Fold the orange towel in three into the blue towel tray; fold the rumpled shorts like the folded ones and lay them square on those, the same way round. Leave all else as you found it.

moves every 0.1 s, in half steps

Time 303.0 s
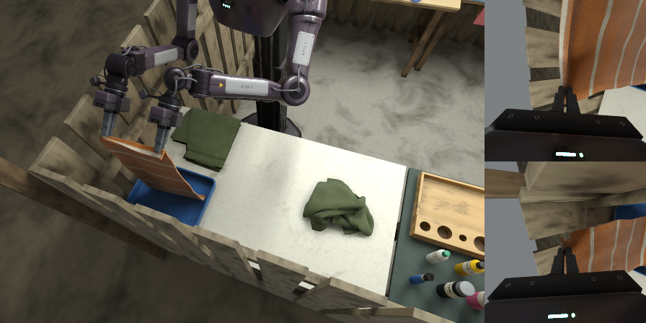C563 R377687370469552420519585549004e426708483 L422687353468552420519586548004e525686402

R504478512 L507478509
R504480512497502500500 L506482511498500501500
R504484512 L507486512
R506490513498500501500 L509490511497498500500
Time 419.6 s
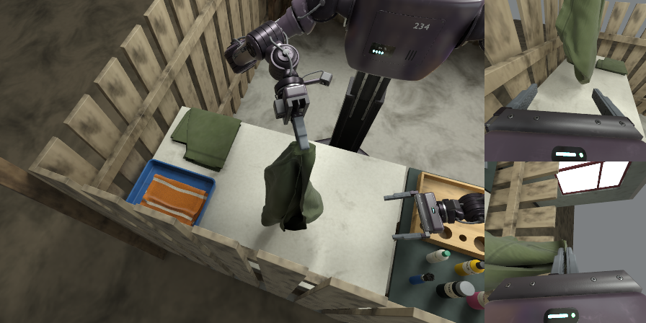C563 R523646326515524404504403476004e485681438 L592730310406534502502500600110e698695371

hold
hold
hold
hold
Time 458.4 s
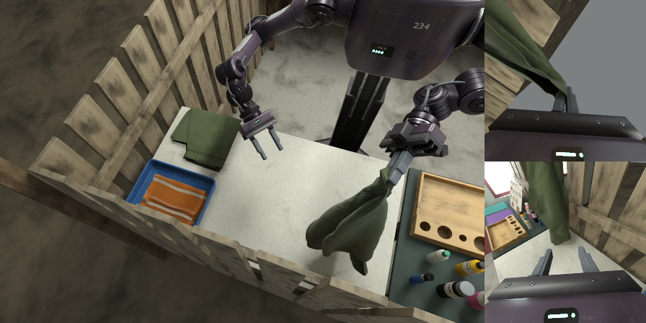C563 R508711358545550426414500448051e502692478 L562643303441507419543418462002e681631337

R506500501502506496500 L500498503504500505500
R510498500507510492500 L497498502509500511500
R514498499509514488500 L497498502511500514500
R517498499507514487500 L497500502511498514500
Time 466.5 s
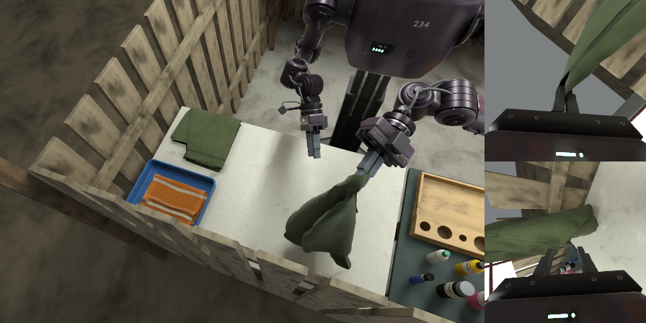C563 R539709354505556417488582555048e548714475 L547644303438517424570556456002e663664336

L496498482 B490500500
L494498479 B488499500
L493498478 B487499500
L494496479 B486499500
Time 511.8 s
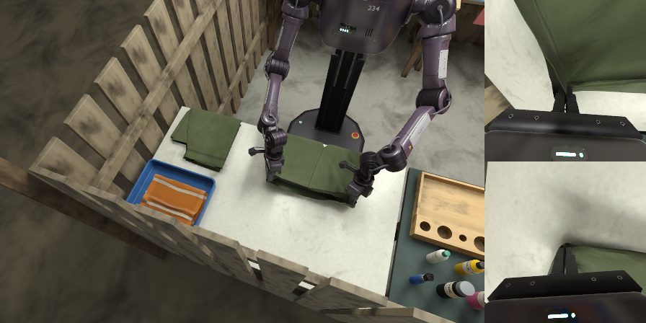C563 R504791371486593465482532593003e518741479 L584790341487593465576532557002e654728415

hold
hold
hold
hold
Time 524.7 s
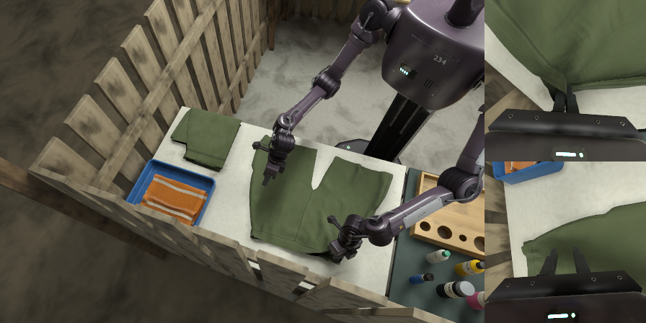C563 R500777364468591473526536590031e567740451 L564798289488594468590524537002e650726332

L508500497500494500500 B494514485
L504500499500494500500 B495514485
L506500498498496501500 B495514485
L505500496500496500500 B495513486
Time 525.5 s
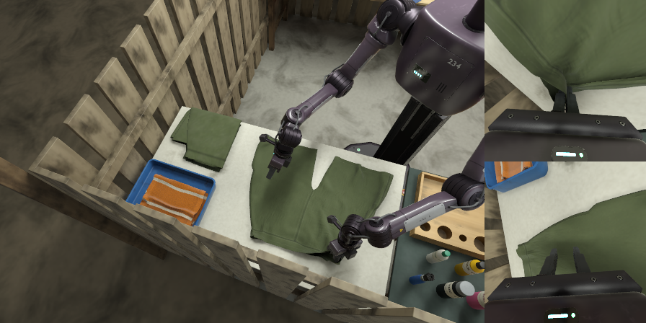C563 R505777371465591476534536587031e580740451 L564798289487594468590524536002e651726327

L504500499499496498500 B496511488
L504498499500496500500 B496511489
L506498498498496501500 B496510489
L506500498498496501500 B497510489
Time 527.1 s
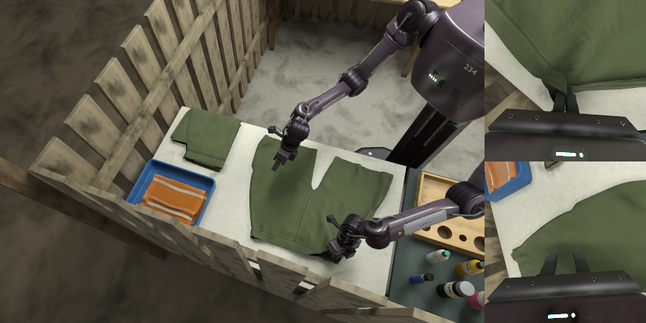C563 R511777379463591480542536583031e593740451 L563798290487594468590524536002e652727320

B499502498
B499502498
hold
hold
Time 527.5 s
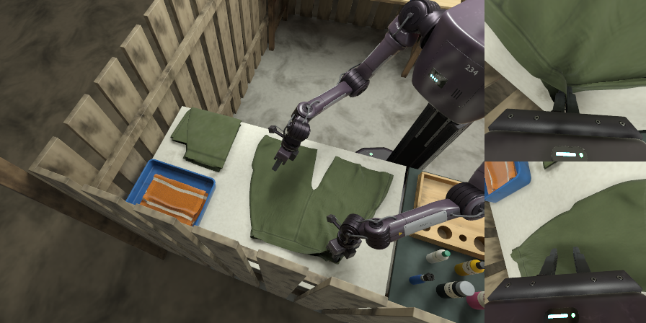C563 R512777379463591480543536583031e594740451 L563798290487594468590524536002e653727320

hold
hold
R501498502
R501492502e499492498 L501500502e496492501
R503484500e499482498 L501502502e497482502
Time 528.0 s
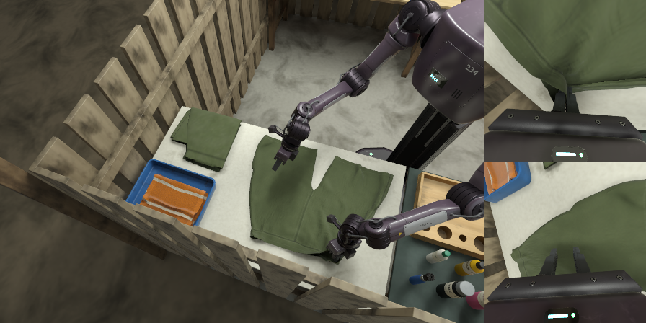C563 R511776379463591480543536583031e594739451 L563798290487594468590524536002e653727320

R503478500e497474500 Le495474504
R501472502e497470500 Le494470505
R501466502e497466500 Le492466506
R501462502e499462498 Le491462507
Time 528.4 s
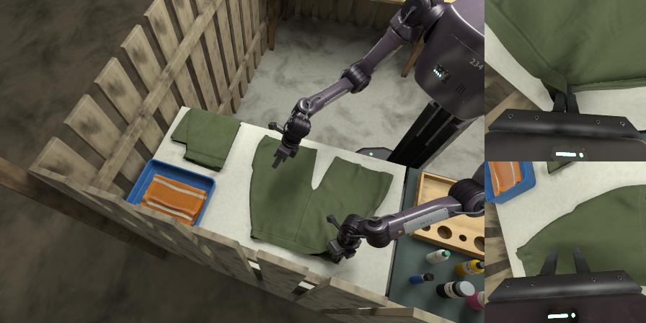C563 R511770379463591480543536583031e594733451 L563799290487594468590524536002e652720321

R501462502e499460498 Le489460509
R503464500e497460500 Le487460510
R503468500e497464500 L503498500e486462511
R501470502e497468500 Le487468510
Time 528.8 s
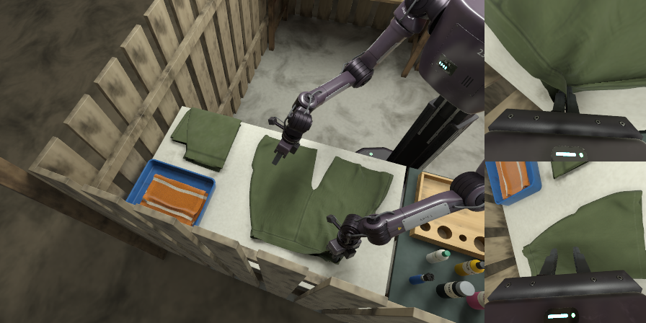C563 R511762379463591480543536583031e594725451 L563799290487594468590524536002e649712322

R501476502e499476498 L501498502e487474510
R501484502e499482498 Le491482507
R501492502
hold
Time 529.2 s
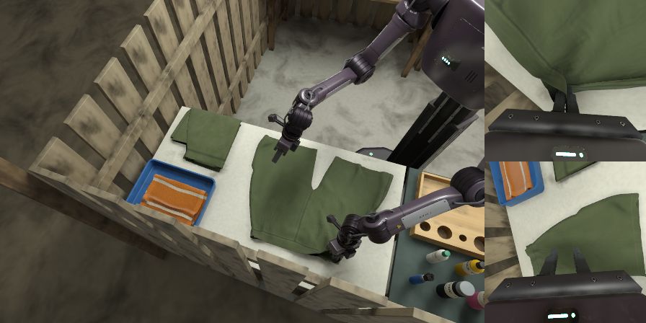C563 R511759379463591480543536583031e594721451 L563798290487594468590524536002e648708324

hold
R503498500
hold
hold
R513502500502496499500
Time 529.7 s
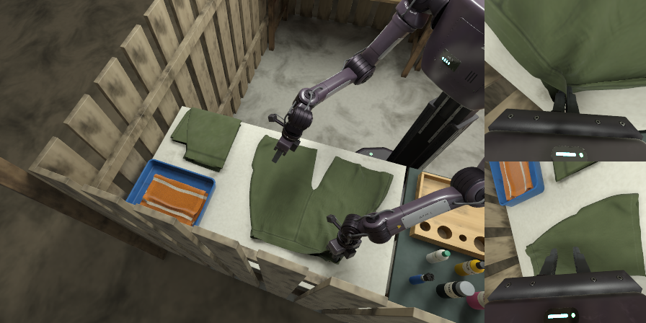C563 R512758379463591480543536583031e594721451 L563798290487594468590524536002e648708324

R527506499504490499500
R537510499504486499500
R543512499504484499503
R547512498506482498500
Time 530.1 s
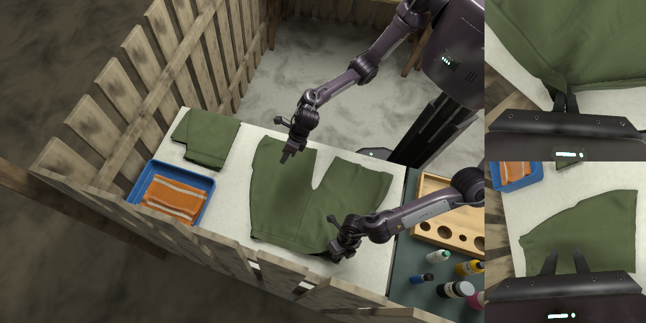C563 R520761379466592480534532589031e598723452 L563798290487594468590524536002e648708324

R550512499508480497504
R552514498509478498500
R556516497507478499500
R562516497506476498500
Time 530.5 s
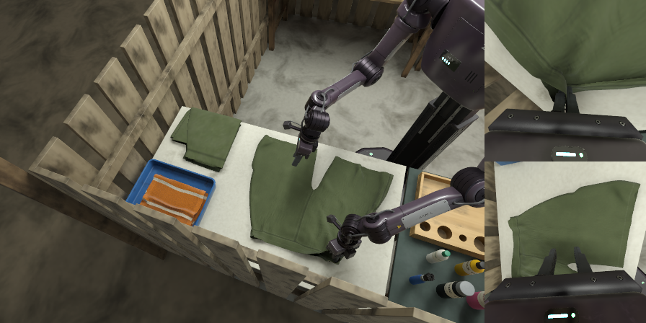C563 R531764378471593479519527595035e604726452 L563799290487594468590524536002e648708324

R564516498508476497500
R564516498509474498500
R566518496509472498504
R569520497510472497500
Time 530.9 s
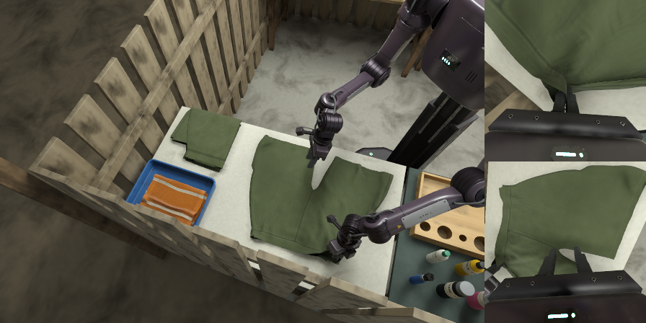C563 R546768377476595480499520598035e611729453 L563798290487594468590524536002e648708324

R570518496510472497506
R572518497509472498500
R573520496508472497500
R574522497508470497500e525504496
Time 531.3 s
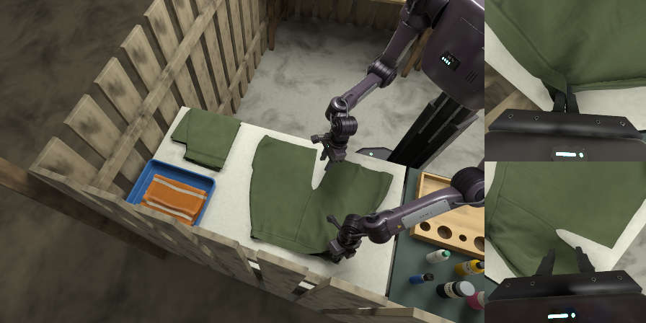C563 R561772376482597482478514597041e619731453 L563798290487594468590524536002e648708324

R573520496509470498503e523504497
R573520496509470498500e527504499
R576520496509470495500e529504498
R574520497509470498500e524500499
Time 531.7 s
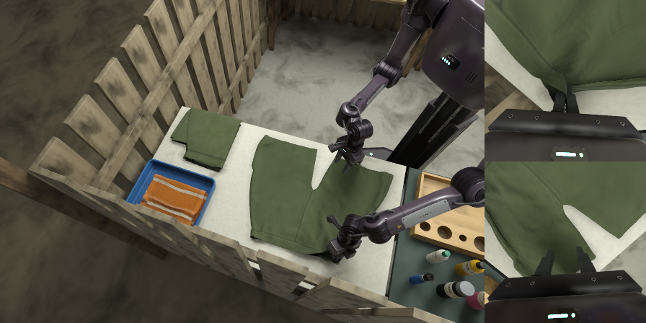C563 R578776375488598485456508590044e624732453 L563798290487594468590524536002e648708324

R573520496509470498503e520502500
R572520497508470497500e520502500
R572520497508470497500
R572520497508470497500
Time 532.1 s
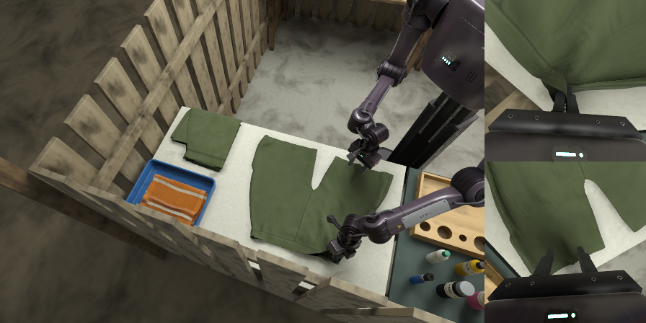C563 R593781374492599489437504577047e628732454 L563798290487594468590524536002e648708324

R569518497508472497503
R566518496506474498500
R564518498506474498500
R561518500506474498500
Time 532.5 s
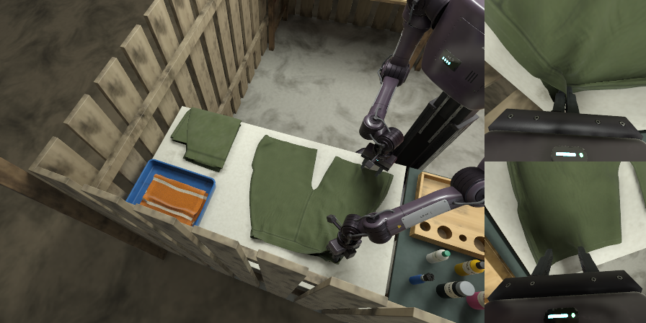C563 R608784373496600493422501563050e631732454 L563798290487594468590524536002e648708324

R559516497506474498500
R556516497506476498500
R554514498506478498503
R548512500506480498500
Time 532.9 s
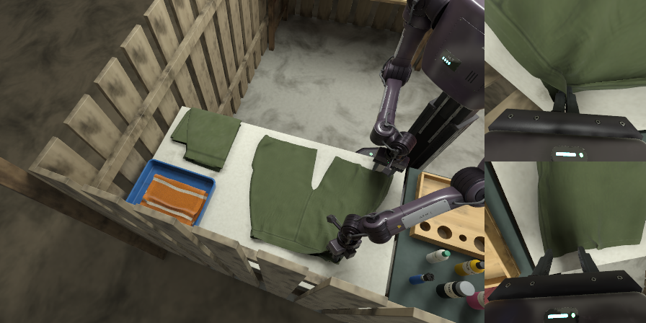C563 R620788372498600497412500548050e632732453 L563798290487594468590524536002e648708324

R546512500503482498504
R542512498503484498500
R536510500504486499500
R524506499502490499500
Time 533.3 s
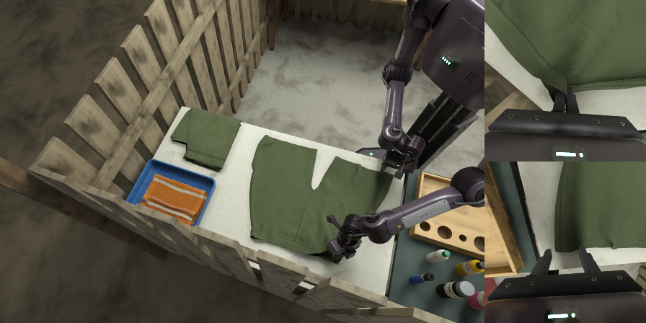C563 R628790372500600500407500537054e633732452 L563798290487594468590524536002e648708324

hold
hold
R501500502
hold
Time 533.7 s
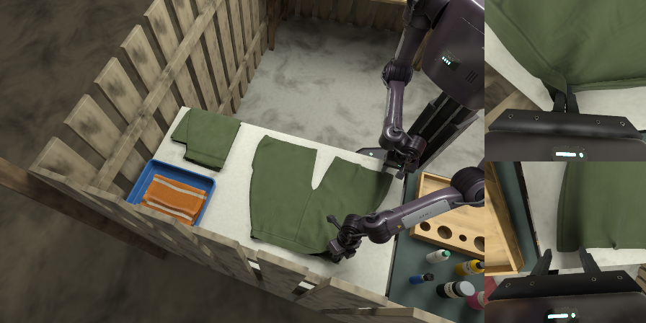C563 R629790372500600500407500536054e633732452 L563798290487594468590524536002e648708324

R501502502
R501506502
R503512500500500500497
R503516498
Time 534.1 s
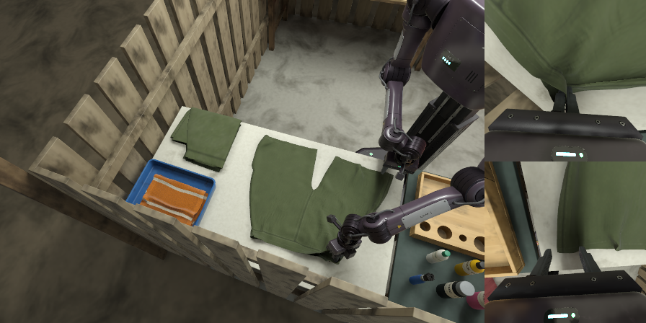C563 R629792371500600500407500536054e631732452 L563798290487594468590524536002e648708324

R505518496
R506518498
R506520498500500500495
R504520499
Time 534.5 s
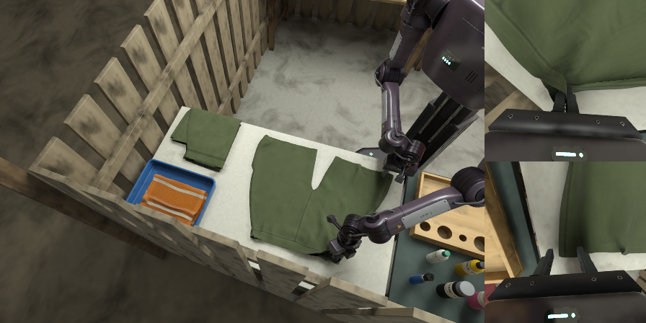C563 R630796371500600500407500536047e626732451 L563798290487594468590524536002e648708324

R503520498
R503520498
R504518499
R504514499
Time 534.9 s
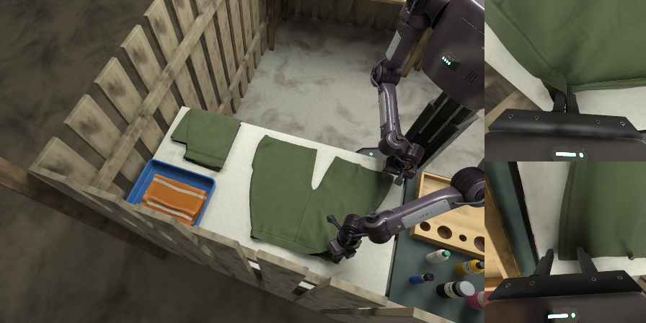C563 R630800370500600500407500537047e622731451 L563798290487594468590524536002e648708324

R502512499500500500489
R498506501
R495502504500500500481
R494500505
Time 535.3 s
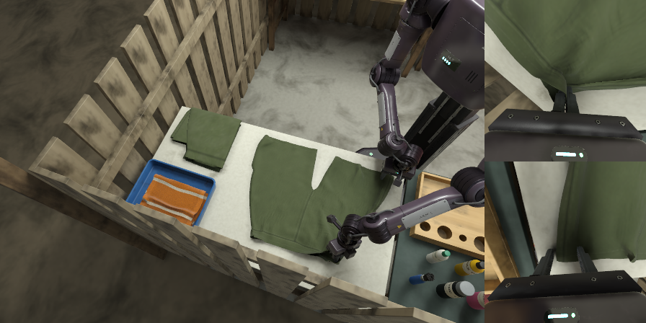C563 R629801370500600501407500536040e620731450 L563798290487594468590524536002e648708324

R494500505498500501473
R494500505
R494500505500500500492
R494500505
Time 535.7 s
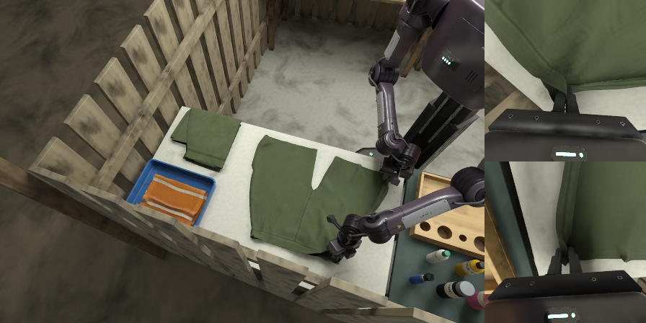C563 R628801371500600500407500537012e620731451 L563798290487594468590524536002e648708324

R494502505500500500494
R494502505500500500494
R495502507
hold
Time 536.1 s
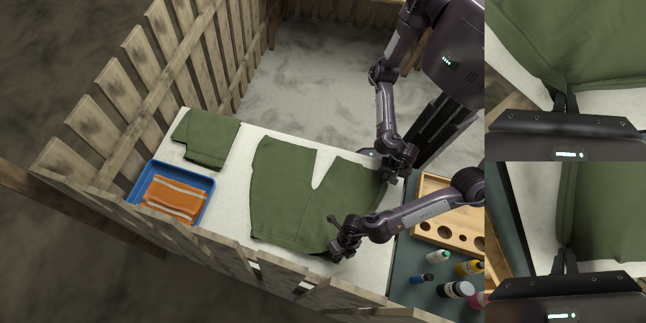C563 R627801371500600500407500536004e620731452 L563798290487594468590524536002e648708324

hold
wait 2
Re476494486
R501502502e455486475
Re448480472
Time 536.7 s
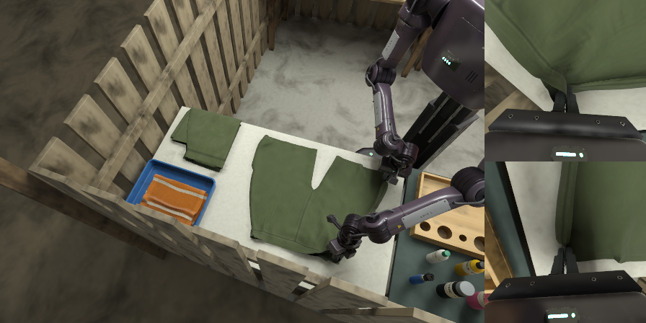C563 R627801371499600500407500536004e615729449 L563798290487594468590524536002e648708324

Re447478471
Re444474471
Re445470469
Re445466469
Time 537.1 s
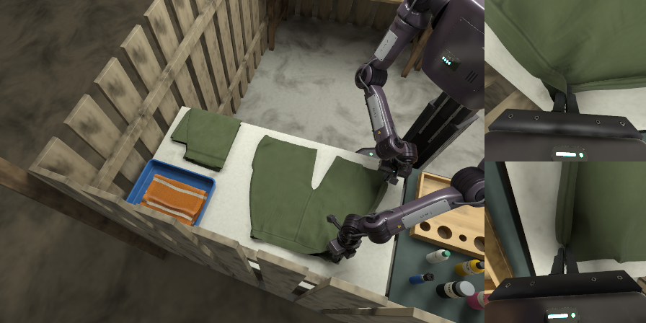C563 R627801371499600500407499537004e603724443 L563798290487594468590524536002e648708324

Re447462468
Re450458466
Re455454462
Re459452461
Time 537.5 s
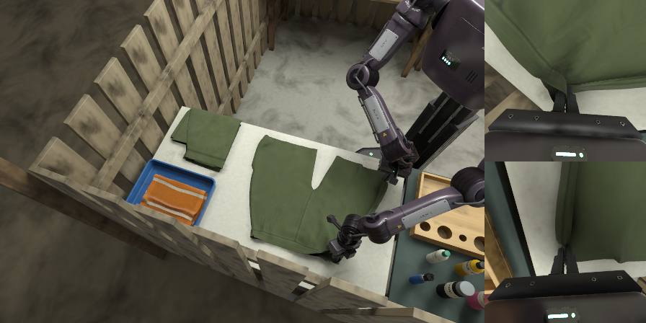C563 R627801371499600500407500537004e592715435 L563798290487594468590524536002e648708324

Re462448458
Re468446456
R497500502e477452465 L500498503500498503500
R492494503e481466482 L497494502501494507500
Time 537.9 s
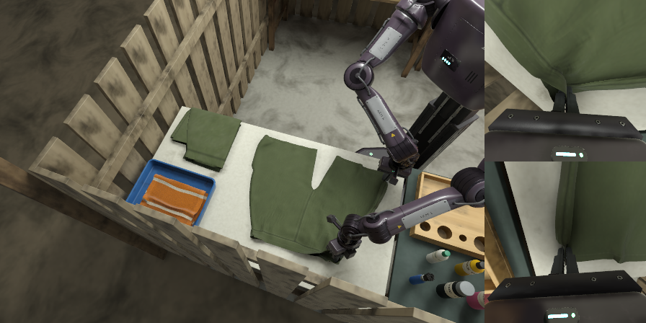C563 R626801371499600500407500537004e585704427 L563798290487594468590525536002e648708324

R489490506e483478495 L494490505502492509500
R486486508 L494488505503492510500
R485482510498500501500 L491488505501492512500
R486482508500500503500 L492490506501492512500
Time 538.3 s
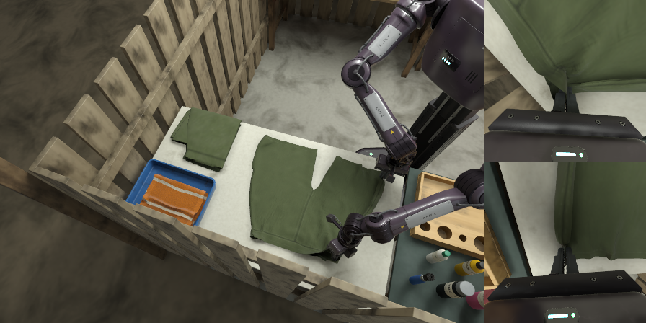C563 R623798373499600500407500537004e582700427 L561796290482593469585531542002e651710323

R483482508500500503500 L489488506501490512500
R482482509 L489486506501490512500
R482480509500500503500 L489486506501490512500
R480480510 L489488506503490513500
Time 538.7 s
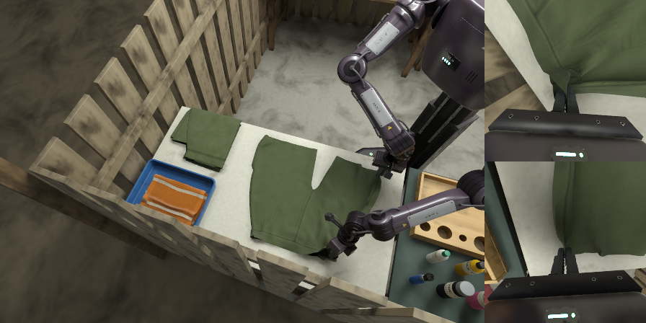C563 R619793374498600499407498537004e579698429 L559794292476592469579537549002e654712323

R480478510500500503500 L488486507501492514500
R479476512500500503500 L488484507501492514500
R477474513498500504500 L486484508503490513500
R474472513498500504500 L485482507503490513500
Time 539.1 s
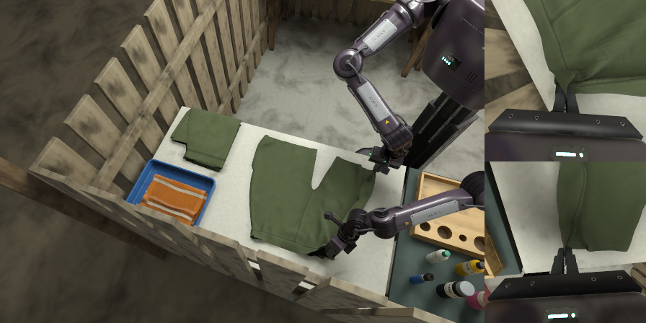C563 R614788376495600499407496537004e575695433 L556790293469590469571543555002e656713323

R474472513499500506500e479472509 L483482508502492516500
R473470514e477460503 L483482508502492516500
R473468514501500504500e475458504 L484480505502492516500
R471466515499500506500e478460507 L482478506502492516500
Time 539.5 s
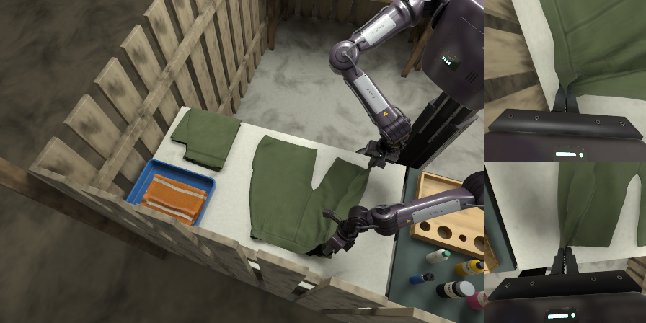C563 R608781379492600498407493537004e570687434 L552786294461587469562550560002e659714323

R470466516499500506500e478454507 L482480509504490515500
R470466516499500506500e478446505 L480480510504490515500
R470464516498500507500e481446505 L482480509504490515500
R470466516499500506500e482450509 L483478508502492516500
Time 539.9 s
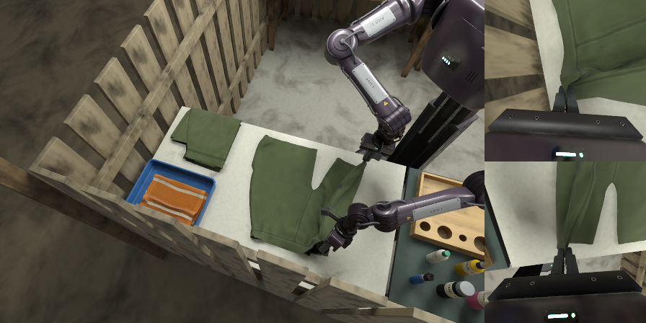C563 R601773382487599497408489537004e565676436 L548782296454583468552554566002e659715324

R471466515499500506500e486462514 L482478509502490516500
R471466515499500506500e487462516 L482480509504488515500
R470468516498500507500e489452511 L482482509503490513500
R470468516498500507500e490452513 L483482508503490513500
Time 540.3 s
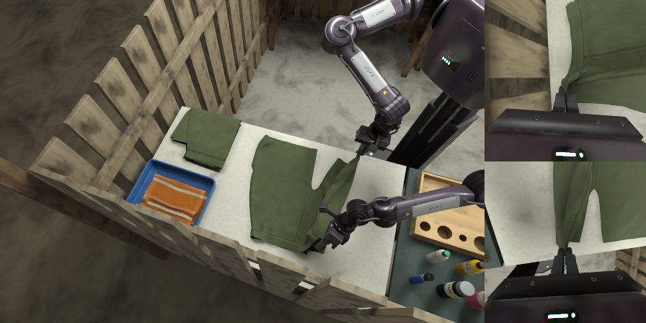C563 R594766385483598496408486537004e562667439 L543778297448579466541557571002e660716325

R471466515501500507500 L483480508506488513500
R471462515499500508500 L482478509507486515500
R470462516499500508500e492466522 L482478509504486515500
R468462518499500508500e495450517 L482476509504488515500e493502508
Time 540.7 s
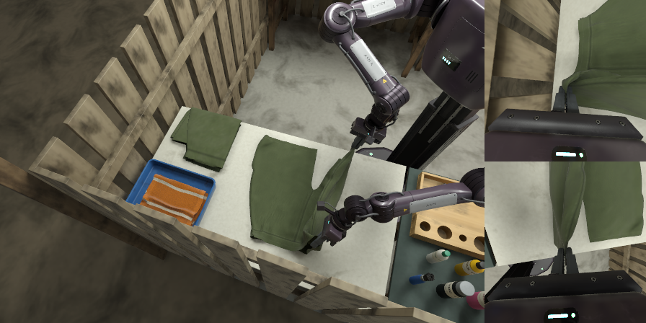C563 R587758389477597495409481537004e560659443 L539773299443574464528558577002e659716327

R470462516497500510500e498446517 L482476509507488515500e494510505
R472460517497500510500e497458522 L483478508507486515500
R470460516499500508500e499458524 L481474508505486516500
R468464518499500508500e502454522 L482478509507488515500
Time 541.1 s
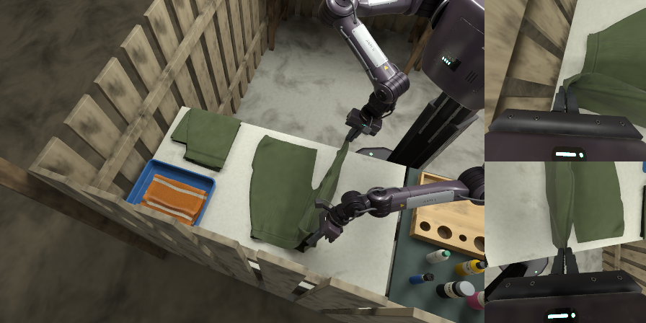C563 R580749392471595493410476537004e560648447 L535768301439569462514556581002e658717328

R470466516499500508500e503454520 L483480508507488515500
R471468515498500507500e503466526 L483482508507488515500
R474472515498500507500 L485486510510488515500
R472478517499500506500 L483486508510488515500
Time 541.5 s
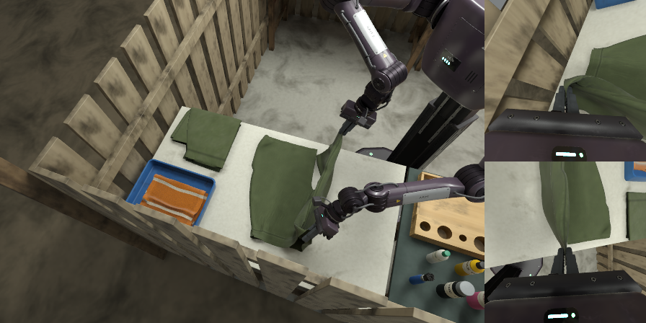C563 R573742395466594491412471538004e560641453 L531764303435565461500552586002e656718331

R471482515501500504500 L483490508508488514500
R474488515500500503500 L483492508509488511500
R476494514 L485496507509490511500
R477500513 L486498508510490513500
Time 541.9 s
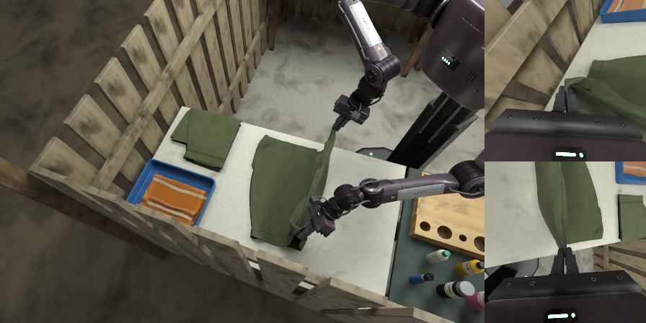C563 R566740398464593491412470537004e560639460 L527763304432562460489545588002e653718334

R477502513 L488502504510490513500
R477504513 L488504507509490511500
R479508512 L488506507509490511500
R480512510502500499500 L488506507510490510500
